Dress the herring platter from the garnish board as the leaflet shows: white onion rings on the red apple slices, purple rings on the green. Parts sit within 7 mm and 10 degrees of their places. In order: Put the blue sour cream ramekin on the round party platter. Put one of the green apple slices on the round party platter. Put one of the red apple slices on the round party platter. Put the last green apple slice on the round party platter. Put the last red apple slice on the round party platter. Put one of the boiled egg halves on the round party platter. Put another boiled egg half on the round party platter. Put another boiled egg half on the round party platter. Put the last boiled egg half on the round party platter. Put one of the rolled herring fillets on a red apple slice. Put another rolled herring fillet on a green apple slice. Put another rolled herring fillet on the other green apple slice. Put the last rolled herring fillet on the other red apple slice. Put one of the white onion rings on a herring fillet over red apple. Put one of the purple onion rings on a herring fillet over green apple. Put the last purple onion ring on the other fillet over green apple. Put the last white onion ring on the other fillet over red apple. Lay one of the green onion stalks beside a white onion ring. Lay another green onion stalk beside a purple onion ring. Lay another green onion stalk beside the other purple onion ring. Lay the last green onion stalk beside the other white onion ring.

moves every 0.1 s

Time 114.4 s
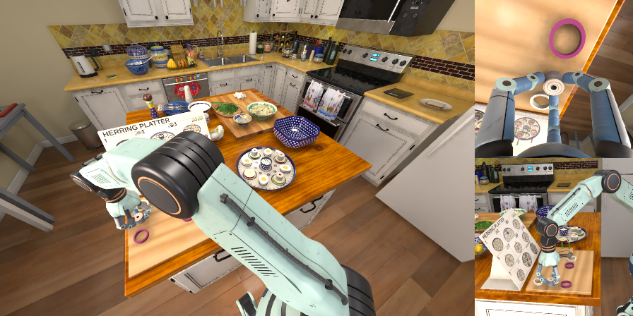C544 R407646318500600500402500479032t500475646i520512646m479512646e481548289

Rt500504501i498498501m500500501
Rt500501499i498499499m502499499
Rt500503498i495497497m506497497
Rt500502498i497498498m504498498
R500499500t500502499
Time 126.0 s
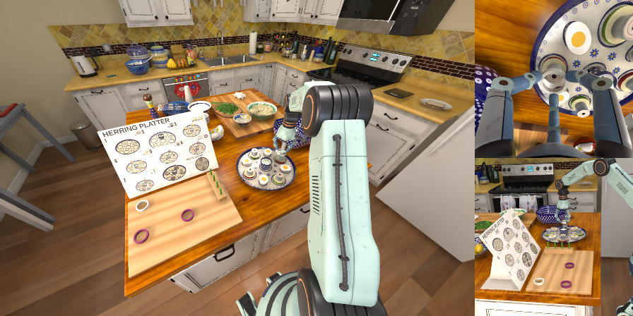C544 R559637403499600500402499480043t500470646i526515646m475514646e549541324

R500503500
hold
hold
R500502500
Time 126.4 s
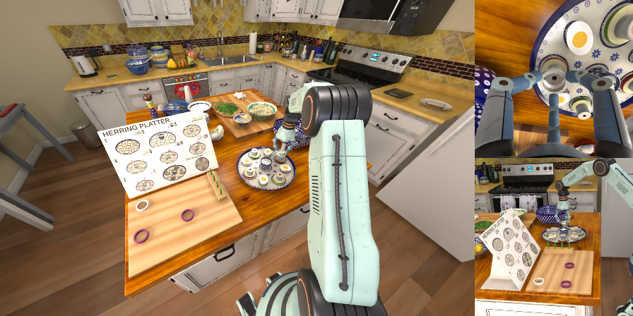C544 R559638404500600500402500480043t500470646i526515646m475514646e549541324

R499506500
R499511500
R500514500
R500514500
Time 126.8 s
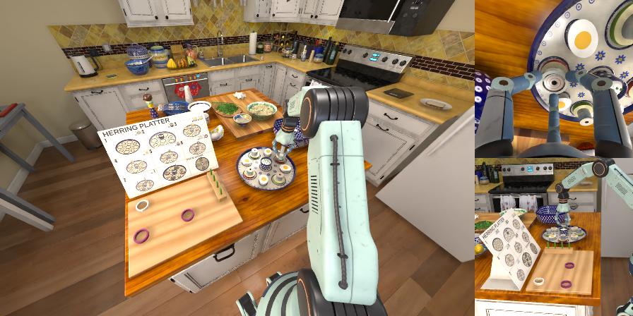C544 R559643404500600500402500480043t500470646i526515646m475514646e549543325

R500513499
R500509500
R500505500t500503499i496498499m504498499
R500503500t500501500i499499500m501499500
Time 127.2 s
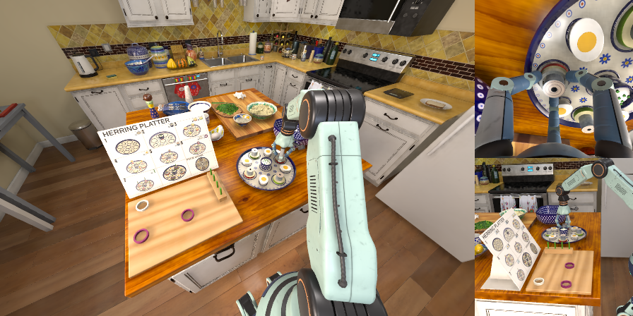C544 R559646403500600500402500480043t500470646i526515646m475514646e549544326

Rt500499500i501501500m499501500
Rt500497500i503502500m497502500
Rt500495500i504502500m496502500
hold
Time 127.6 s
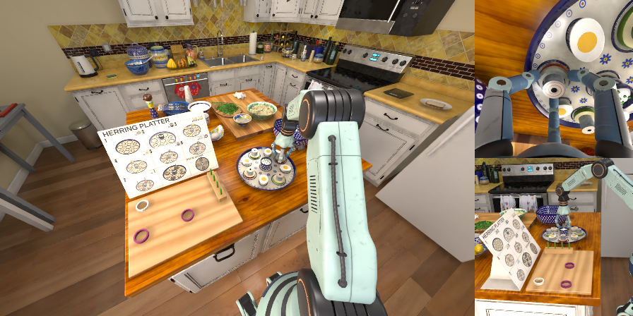C544 R559646403500600500402500480050t500467646i529517647m472516647e549544326

Rm497502500
R500499500
R500493500m498501500
R500484500
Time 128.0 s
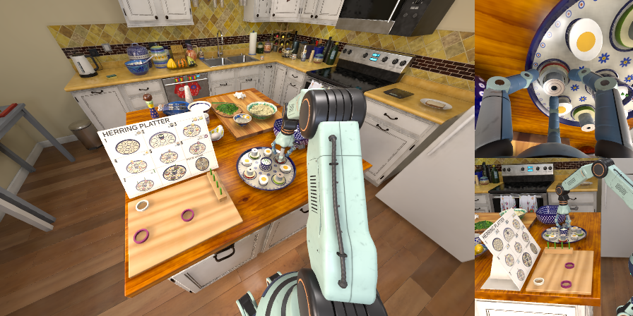C544 R559644403500600500402500480055t500464647i530518647m469518647e549544326

R500474500
R498467499i501500500
R487468490
R474473480t500499500i502501500m499501500
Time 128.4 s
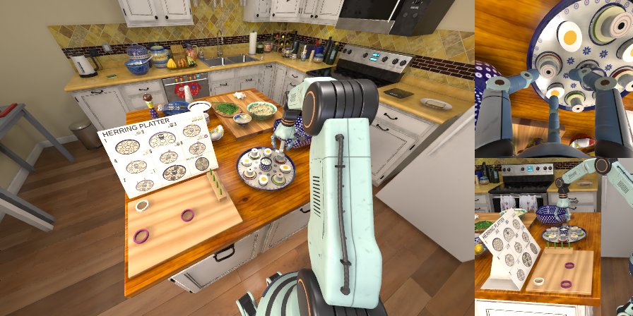C544 R554631400500600501402500480056t500464647i531518647m469518647e548538320

R465482473i501501500
R460489470t500499500
R458494469
R459496469
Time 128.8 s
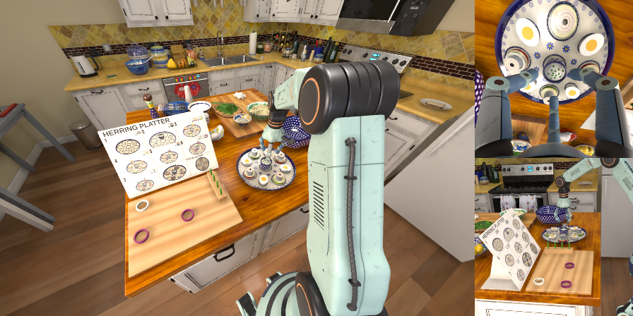C544 R537626387500600501402500480058t500463647i532518647m468519647e541528309

R458497468
R458498469
R458500469
R459500468
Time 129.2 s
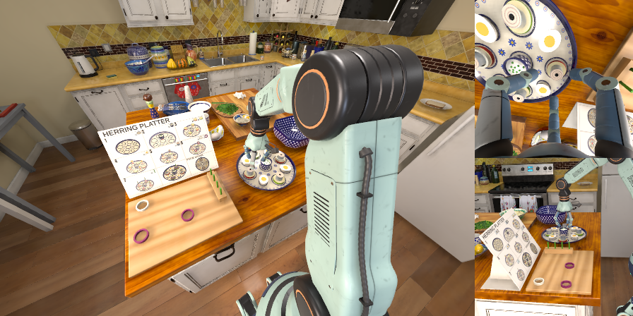C544 R518626373500600501402500480058t500463647i532518647m468519647e535523299

R459501468
R459501469
R458501469
R458502469
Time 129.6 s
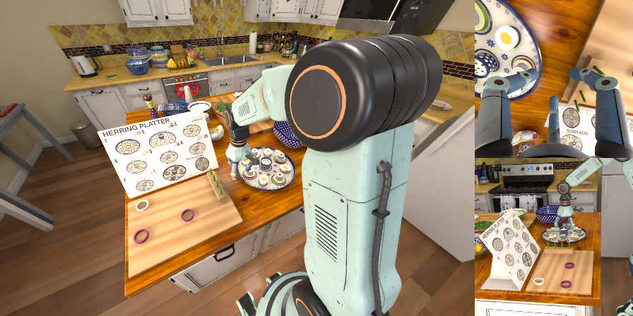C544 R500626359500600500402500480058t500463647i532518647m468519647e531519291

R458503469
R458504469
R458504469
R459505469
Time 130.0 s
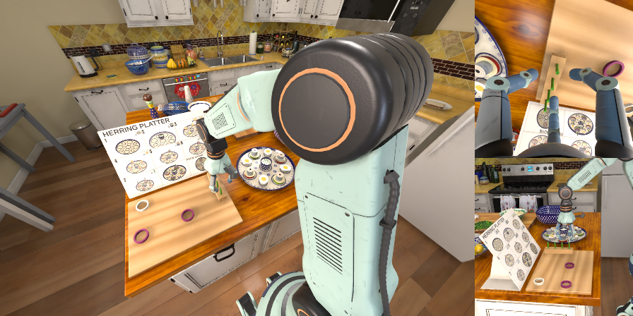C544 R481628345500600500402500480058t500463647i532518647m468519647e526519287

R459506469
R458507469500499500500
R459509469
R460511470
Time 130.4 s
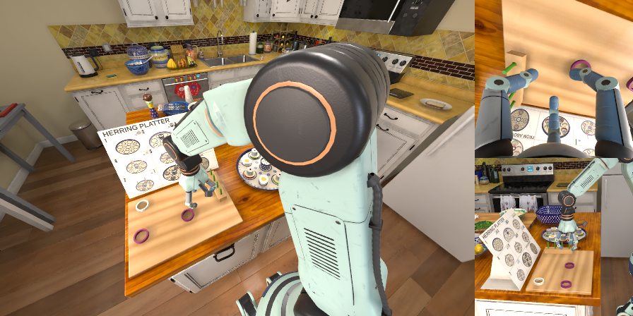C544 R462631331501600501402501480058t500463647i532518647m468519647e519520285

R466512475
R473512480
R482512487
R490511493
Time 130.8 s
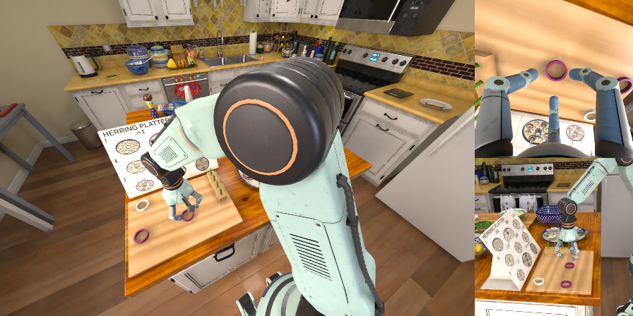C544 R452637323501600500402501480058t500463647i532518647m468519647e512523285

R496507497
hold
hold
R501508500
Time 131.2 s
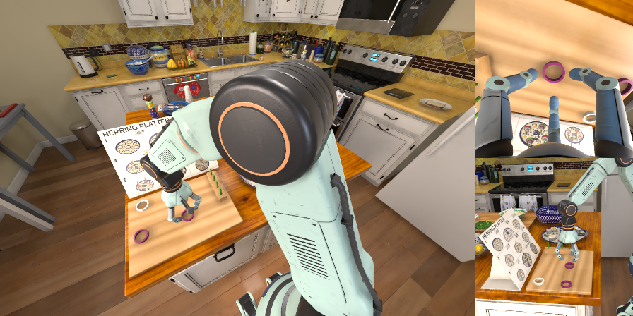C544 R451638322500600500402500479058t500463647i532518647m468519647e511524285

R500517501
R500520501
R500518500t500506500i495497500m505497500
R500513500t500510500m509494500
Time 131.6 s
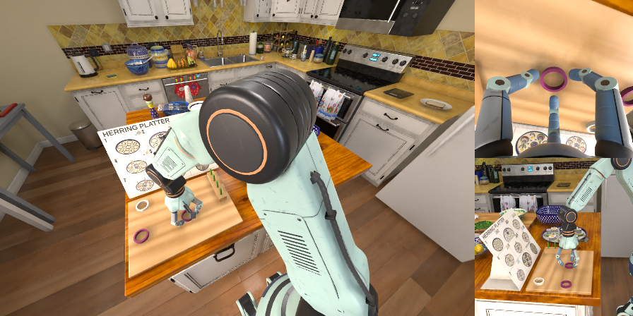C544 R451646323500600500402500479052t500467647i530517647m470517647e507526288

R500508500t500505500i495497500m504497500
Rt500505500i495497500m505497500
Rt500501500i498499500m502499500
Rt500505499i495497498m506496498
Rt500505498m507496497
R500501500i495497498
Rm506497498
R500500500
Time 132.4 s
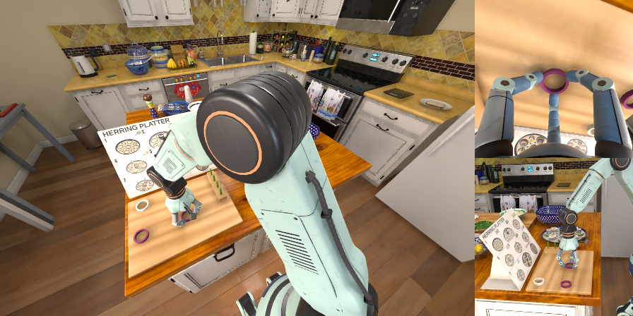C544 R451648323500600500402500479043t500472646i527515646m475514646e506527289

R501494501
R502486503
R506477508
R512473514
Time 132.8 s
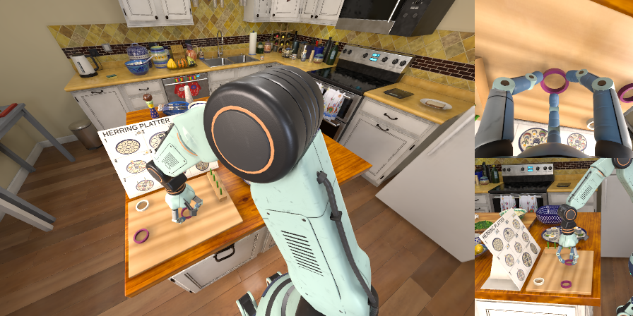C544 R453642324500600500402500479043t500472646i527515647m475515646e510525287

R520473524
R526477532
R530481537
R531486538
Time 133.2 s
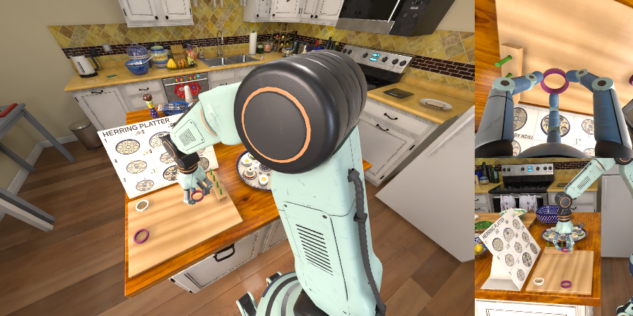C544 R463631337499600500402499479043t500472646i527515647m475515646e518522288

R531491538
R532493540
R533495540
R533497540500501500500
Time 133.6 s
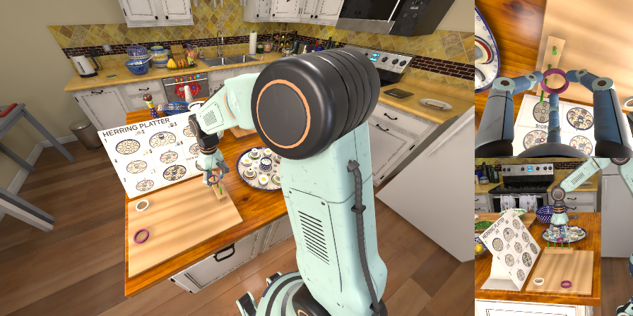C544 R478628355500600500402499479043t500472646i527515647m475515646e522523293

R532499539m504496498
R532501540
R532502540
R532503539
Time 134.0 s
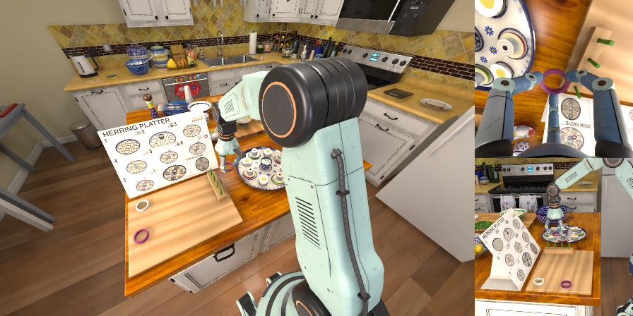C544 R492628373499600499402499480043t500472646i527515646m475514646e525527302

R532503539
R532504540
R532506540
R532507540
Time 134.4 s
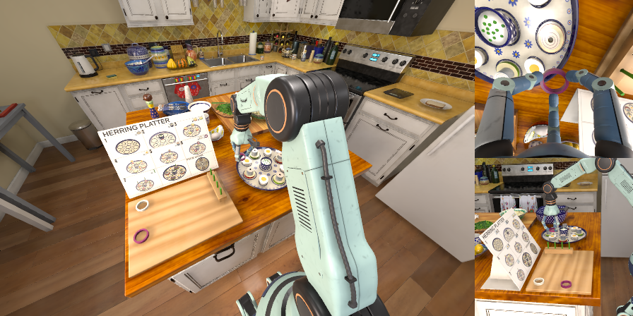C544 R507630390499600499402499480043t500472646i526515646m475514646e528534313

R532509539
R531510537
R527510532
R522510526
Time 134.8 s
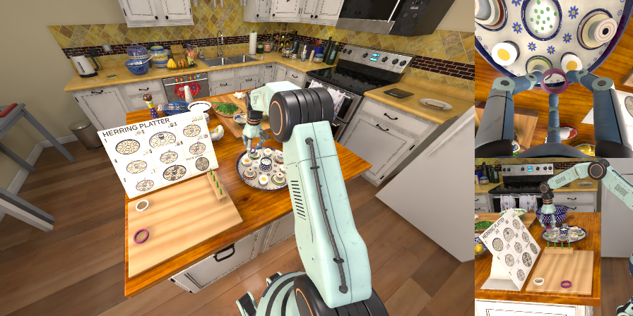C544 R520634406499600499402499480043t500472646i526515646m475514646e533544325

R514510518
R508509511
R503505505
hold
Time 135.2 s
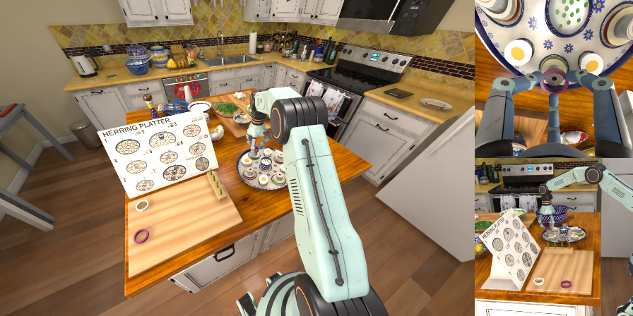C544 R525637412500600500402500480043t500472646i526515646m475514646e535550329

R500500500
hold
Ri495496498m505498499
R500502500
R499506500
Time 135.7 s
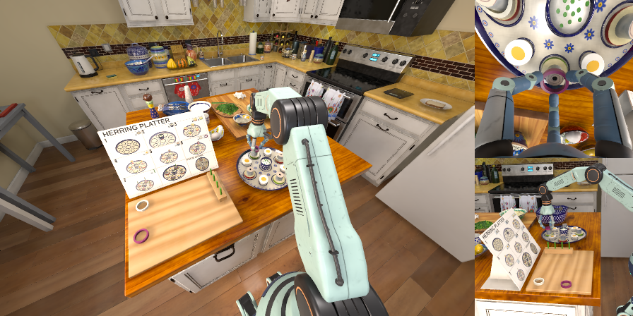C544 R525638412500600500402500480043t500472646i527515646m475515646e535550329

R499511500
R500514500
R500514500
R500513500
